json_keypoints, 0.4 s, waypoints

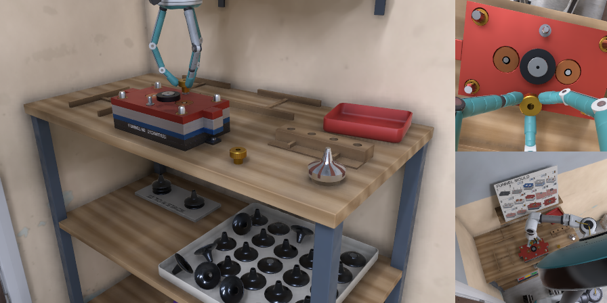R 540 20 94, 0 0 -100, 19 98 0, 22, tips 0 -18 199, 14 9 199, -16 8 199. Base. Camera 12 -693 311, 62 68 -39, 74 -68 -2
{"arm": {"points": [540.5, 20.2, 213.7, 536.1, -0.5, 93.7, 544.3, 41.0, 93.7], "thumb": [0.0, -17.7, 198.7], "index": [14.3, 8.8, 198.8], "middle": [-16.2, 8.2, 199.2]}, "base": [0.0, 0.0, 0.000]}

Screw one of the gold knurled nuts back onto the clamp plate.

{"arm": {"points": [540.9, 20.3, 213.9, 544.8, -0.8, 93.9, 535.9, 41.5, 93.9], "thumb": [0.0, -18.8, 198.7], "index": [15.4, 9.2, 199.0], "middle": [-17.2, 9.1, 199.3]}, "base": [-0.1, 0.1, 0.000]}
